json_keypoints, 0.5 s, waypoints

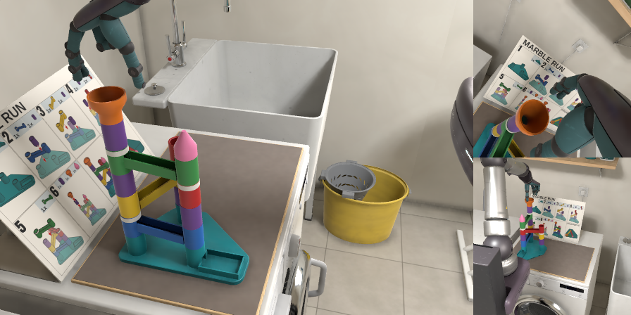R 685 67 1225, -1 -3 -100, 99 -17 0, 88, tips 15 -5 124, 23 98 125, 6 98 125, -10 41 61, -21 40 55. Base. Camera 376 647 1505, 16 -81 -57, -98 -18 -2
{"arm": {"points": [686.0, 70.7, 1345.1, 631.8, 76.7, 1225.2, 738.5, 58.1, 1225.0], "thumb": [15.2, -5.2, 124.4], "index": [23.5, 97.8, 125.3], "middle": [6.4, 98.3, 125.4], "ring": [-9.6, 41.3, 61.0], "little": [-21.5, 39.6, 55.5]}, "base": [0.0, 0.0, 0.000]}

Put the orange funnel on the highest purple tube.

{"arm": {"points": [667.5, -32.9, 1353.5, 613.9, -23.9, 1233.5, 721.1, -42.7, 1233.5], "thumb": [15.1, -5.1, 124.4], "index": [23.3, 97.8, 125.2], "middle": [6.3, 99.1, 125.2], "ring": [-9.7, 40.3, 66.0], "little": [-21.4, 38.6, 59.5]}}
